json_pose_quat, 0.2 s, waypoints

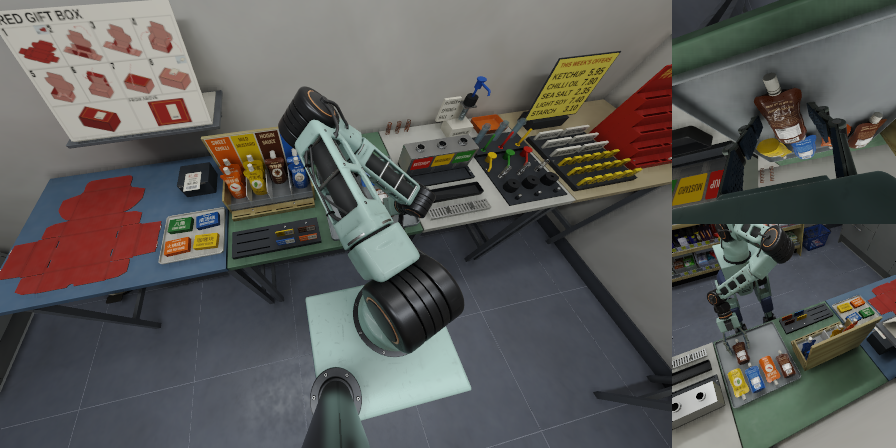R 437 -169 32, 55 0 -84, 0 100 0, 80. Base. Camera -15 121 759, 49 -10 -87, -20 -98 0
{"arm": {"position": [0.437, -0.169, 0.032], "rotation": [0.285, 0.001, 0.958, -0.002], "gripper": 0.080}, "base": [0.000, 0.000, 0.000]}

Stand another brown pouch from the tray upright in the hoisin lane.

{"arm": {"position": [0.437, -0.169, 0.030], "rotation": [0.284, 0.002, 0.959, -0.003], "gripper": 0.058}}
